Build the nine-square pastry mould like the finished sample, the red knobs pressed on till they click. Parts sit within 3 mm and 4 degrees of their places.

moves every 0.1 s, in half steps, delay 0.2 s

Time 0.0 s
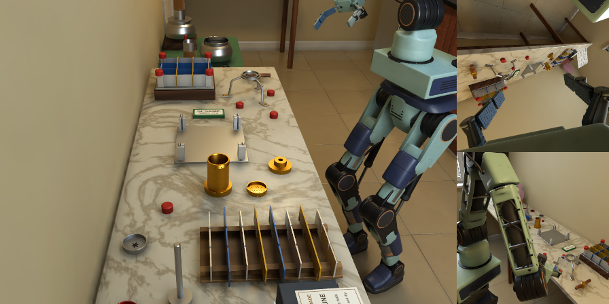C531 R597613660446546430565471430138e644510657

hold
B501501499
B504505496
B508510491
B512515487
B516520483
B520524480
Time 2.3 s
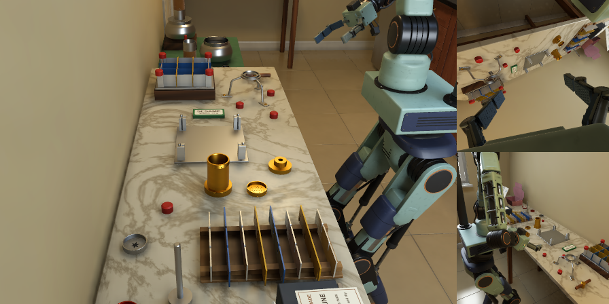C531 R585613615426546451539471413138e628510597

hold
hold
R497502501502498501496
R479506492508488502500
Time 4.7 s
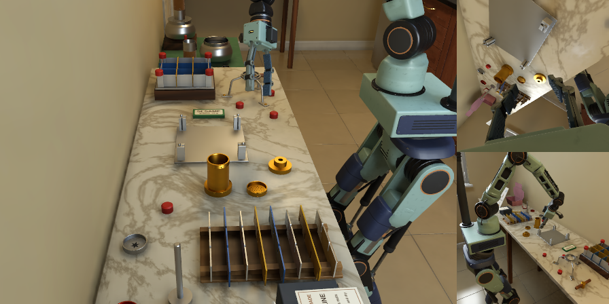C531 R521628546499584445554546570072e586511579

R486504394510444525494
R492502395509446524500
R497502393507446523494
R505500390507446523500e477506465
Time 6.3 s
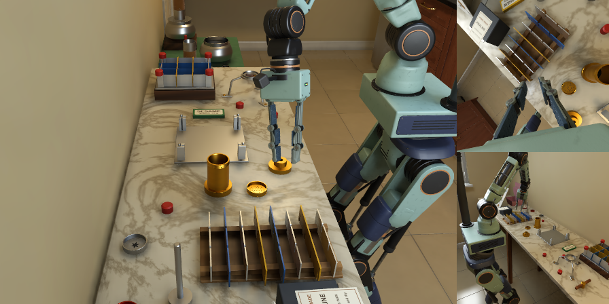C531 R535627455504594467409517537029e572515540

R562530421497458516500
R555552435498466514497
R545570451499474513500
R529570472499484506500
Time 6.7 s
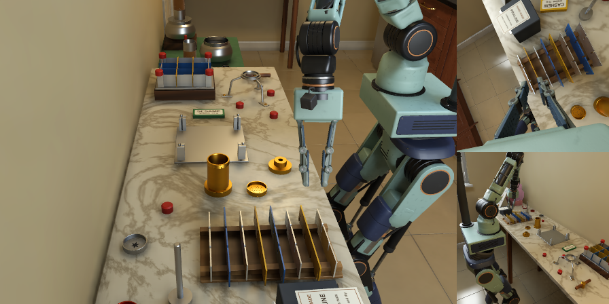C531 R548631438503594467401506509025e572517531

R511560490499492502500
R501538498
R500520500
hold
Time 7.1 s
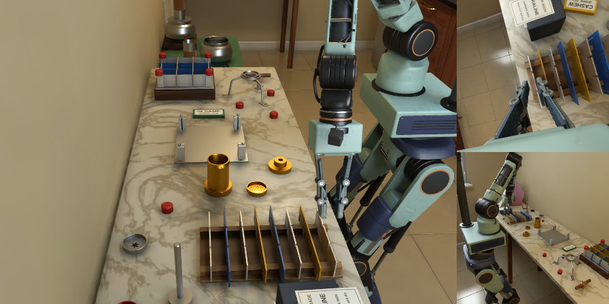C531 R554646431502595467400500494022e568523520

R499504502
hold
R500500500
hold
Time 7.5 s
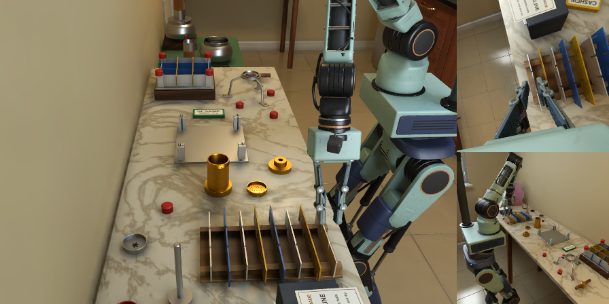C531 R554648431502594467400500495022e568524519

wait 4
R498500499
hold
hold
hold
R498522499497500501500
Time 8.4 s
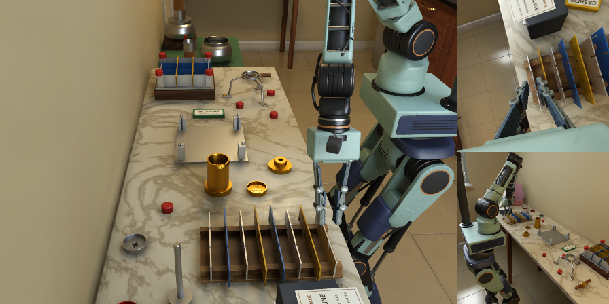C531 R554648431502594467400500495022e568524519

R496544498
R499552497
R499546497
R500532500497498501500
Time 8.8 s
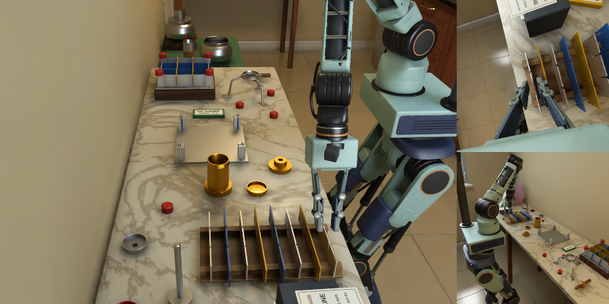C531 R554654431502594466400500495022e566526517

R499518502
R499506502500500500500
R500502500
hold
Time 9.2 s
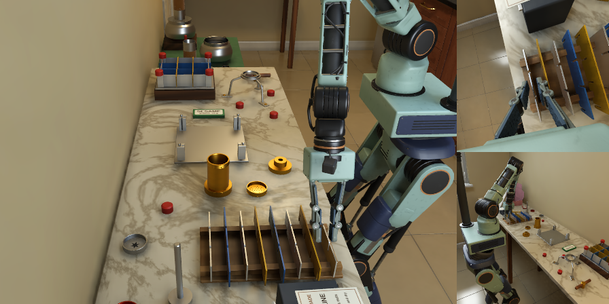C531 R554660431502594465400500494022e564530514

R500500500500500500478
R500500500
hold
hold
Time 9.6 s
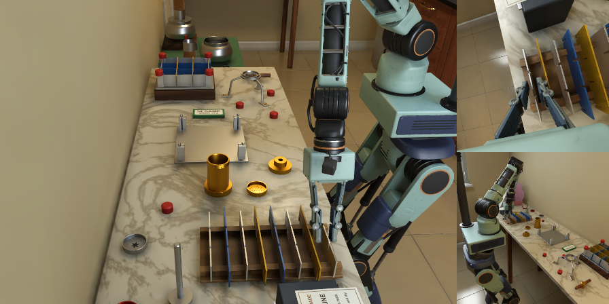C531 R554660431502594465400500494015e564530514

hold
hold
hold
hold
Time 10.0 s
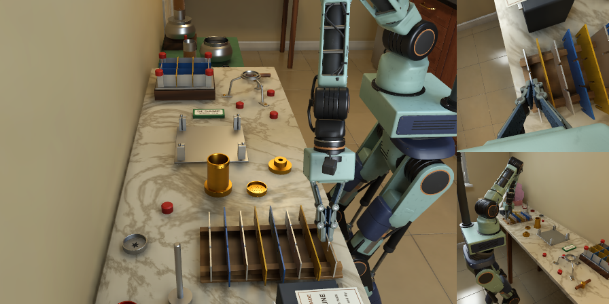C531 R554660431502594465400500494002e564530514

R500476500
R499450502
R497422505
R497412516
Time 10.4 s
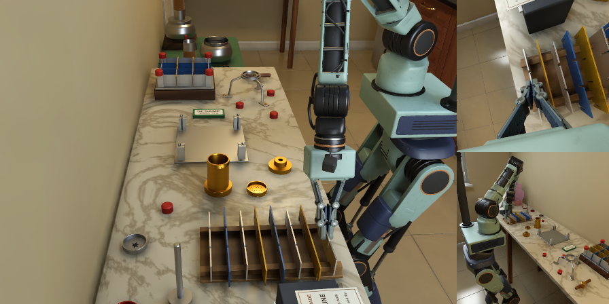C531 R554655431502594465400500494002e565527517

R486428549
R473458580
R463484598e492484587
R464498600501500498500
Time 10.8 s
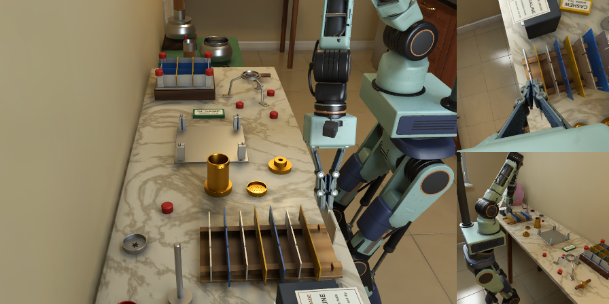C531 R551641438501594466400499494002e569520525

R464502600
R464500600
R463500602
R463502602
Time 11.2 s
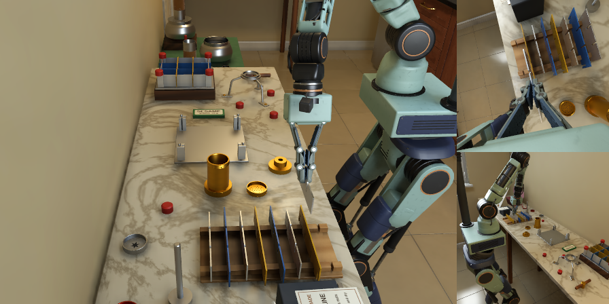C531 R542640462501594465400499494002e568517548

R464502600501500498500
R466500601
R464500600
R464500600
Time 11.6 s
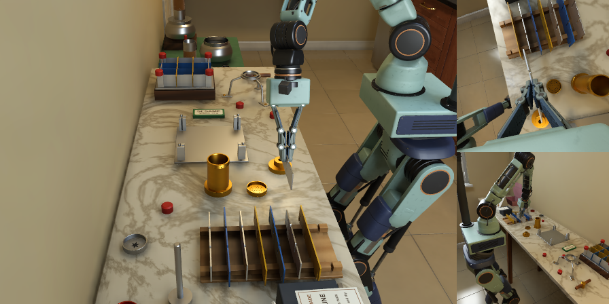C531 R535640482502594465400500494002e569517560

R462500599
R464500600e515516567
R464500600
R463500602
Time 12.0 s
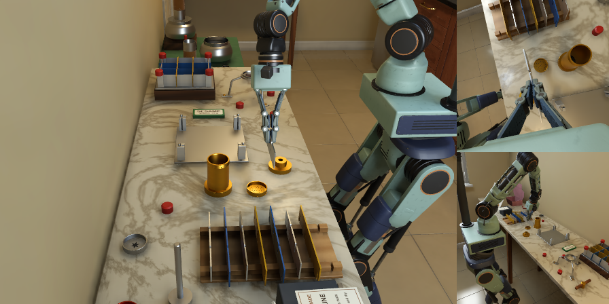C531 R527640503502594465400500494002e573519576

R465500598
R465500598503500499500
R462502599
R465504594
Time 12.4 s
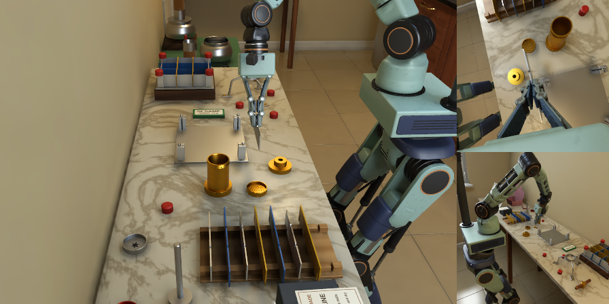C531 R517640528502594466400500494002e577524592

R472510578
R481516555
R489516528
R496512509
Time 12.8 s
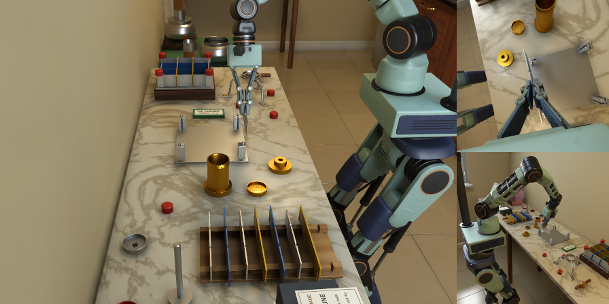C531 R511642545502594466400500494002e578529599

R499506502
hold
hold
hold
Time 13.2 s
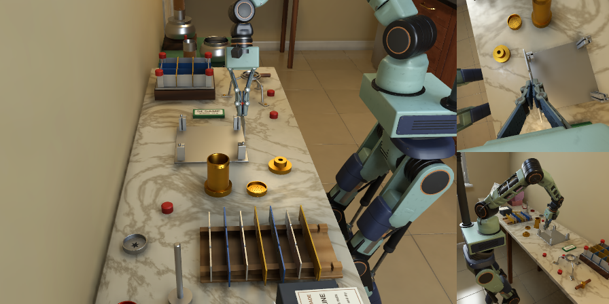C531 R511644546502594467400500494002e577530599

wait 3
R496510500
R492520503499500502500
R493524501
R496524500
R498524499499500502500
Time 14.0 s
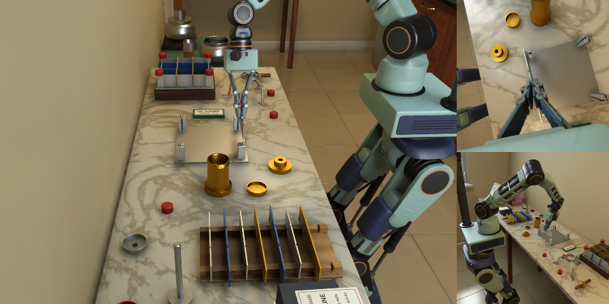C531 R509647547501594466400499494002e575532600

R500528500
R500538500
R498546499
R498540499
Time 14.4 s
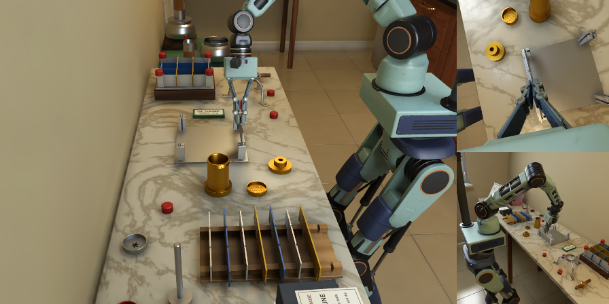C531 R509652547500594466400498494002e574534601

R497528501
R499514502
R498504499
hold
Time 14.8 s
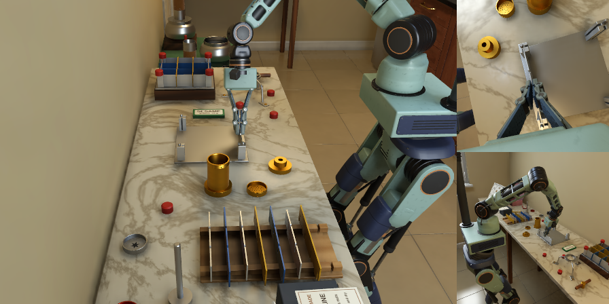C531 R509660547501594466400499495002e570539601

hold
R498502499500500500516
hold
hold
R502500501
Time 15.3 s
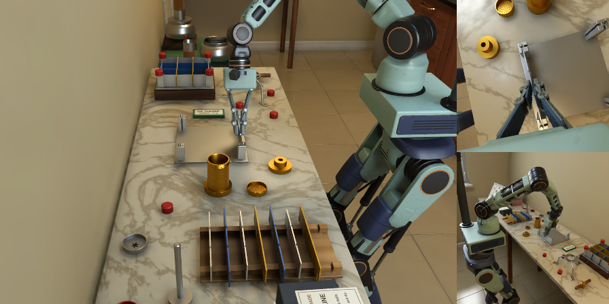C531 R509660546501594466400499495018e569539601

hold
hold
hold
R500474500
R502448496e522476499
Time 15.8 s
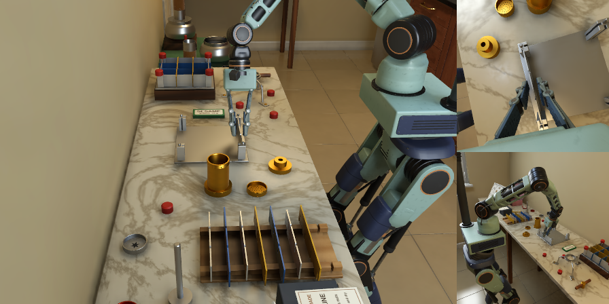C531 R509660547501594466400499495022e570539601

R506430478
R511432454
R516454424
R522482402
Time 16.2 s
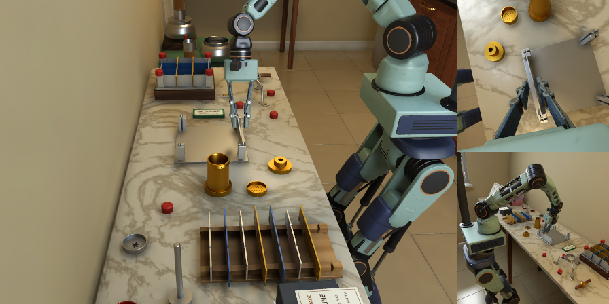C531 R510649544500594466400498495022e575531599

R522496391
R523500389
R523500394
R523500394
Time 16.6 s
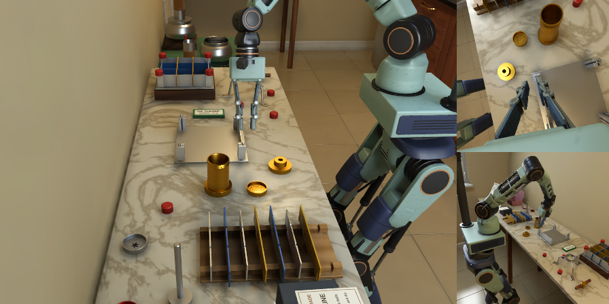C531 R514645525501594466400499495022e572527590

R523500394
R523500389
R522500391
R522500391497500501500
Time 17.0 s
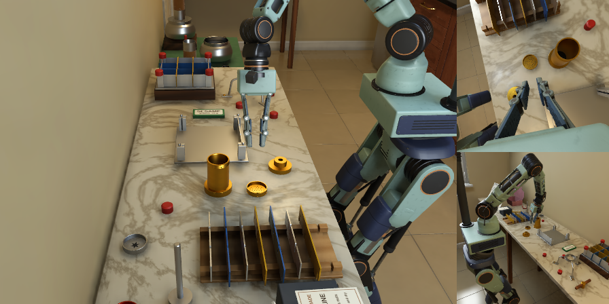C531 R520645499501594466400499495022e565524572

R523500394
R523498394
R522498393
R522500391
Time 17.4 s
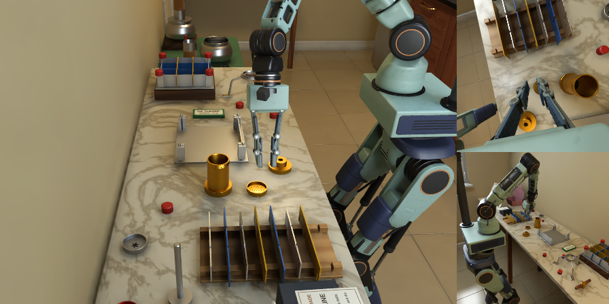C531 R525645475501594465400499494022e561524555

R524500392498500499500
R524500392
R523500394
R522504397
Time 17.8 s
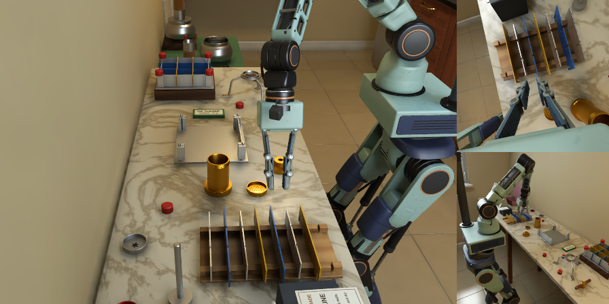C531 R530645455502594465400500494022e559526542

R517514417
R511524443
R506522472497500501500
R502514490
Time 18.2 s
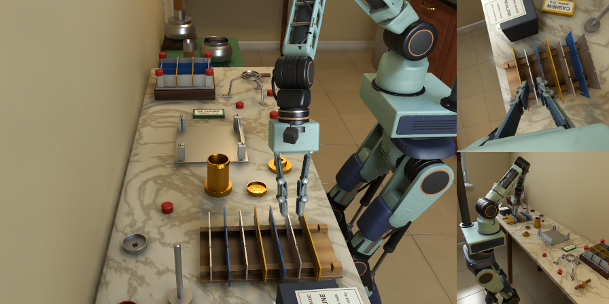C531 R535647432502594465400500494022e558532524

R499508502
hold
R500500500
hold
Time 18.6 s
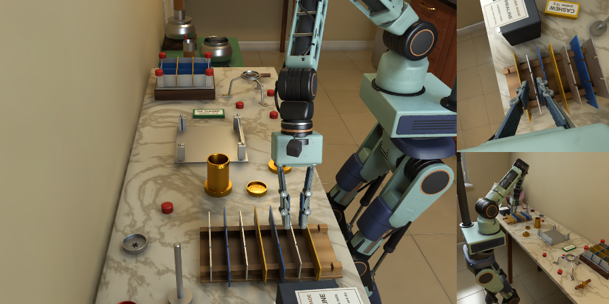C531 R536650430502593464400500494022e558533522

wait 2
R500518500
R500536500
R500544500
R500538500
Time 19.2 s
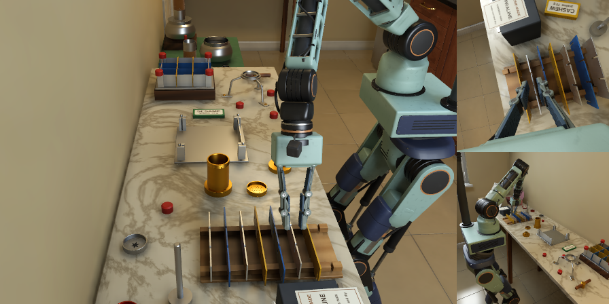C531 R536651430502593464400500494022e557533522

R500524500
R500514500
hold
hold
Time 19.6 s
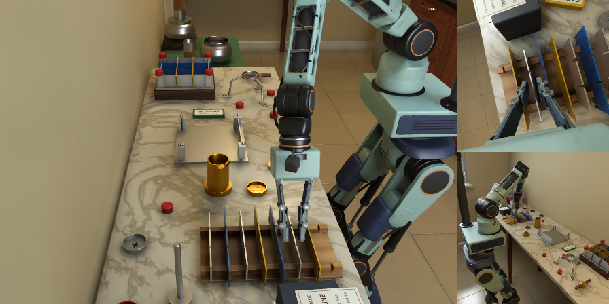C531 R536659430502593464400500494022e555538519

R500500500500500500478
hold
hold
hold
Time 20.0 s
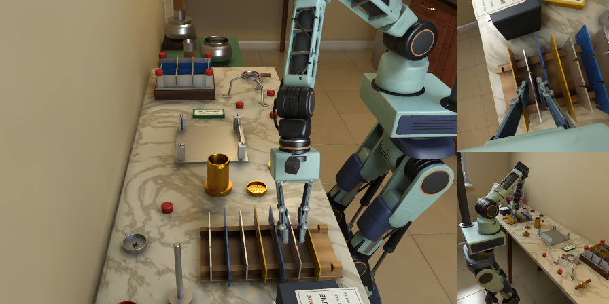C531 R536660430502593464400500494019e555538519

hold
hold
hold
hold
